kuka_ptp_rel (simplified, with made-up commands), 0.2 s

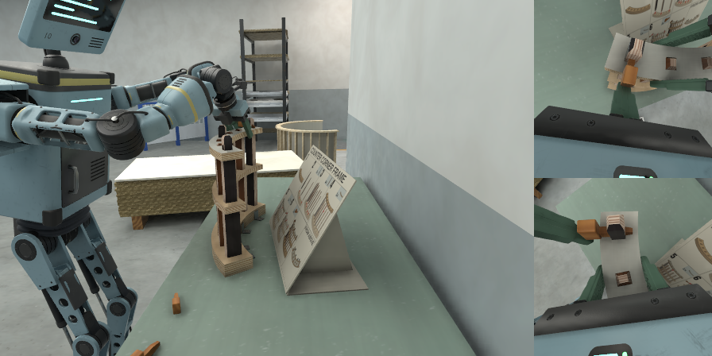R joints 88 5 -53 66 -109 83 -15, 590 56 303, 23 53 -82, 92 -39 1, 56. L joints 114 38 -95 96 -94 64 31, 568 132 312, 46 -28 -84, -51 -86 1, 0. Torso joints 507. Base. Camera 777 -1068 471, -9 96 -27, 100 9 -2

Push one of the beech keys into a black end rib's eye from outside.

R: PTP_REL {A1 -0.02, A2 0.02, A3 0.02, A4 -0.09, A5 0.03, A6 -0.02, A7 -0.10}
R: GRIP(46.4)
L: PTP_REL {A1 -0.16, A2 -0.58, A3 0.00, A4 -0.82, A5 -0.16, A6 -0.17, A7 -0.23}
